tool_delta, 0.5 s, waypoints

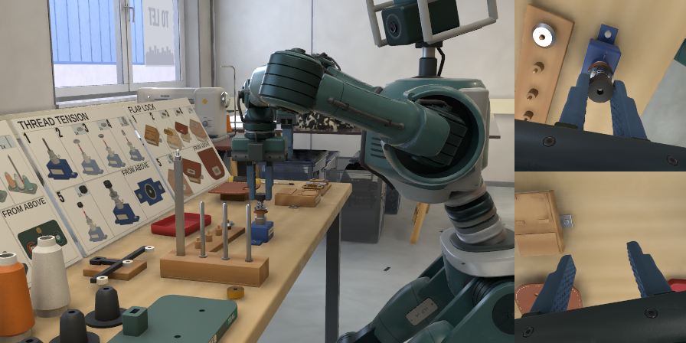R 74 203 1417, 0 100 0, -12 0 -99, 55. L 5 260 1197, 1 100 1, 98 0 -22, 23. Base. Camera 358, 0 17 98, 100 1 0

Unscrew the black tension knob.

R500500500 L500500500499499499512 B500500500
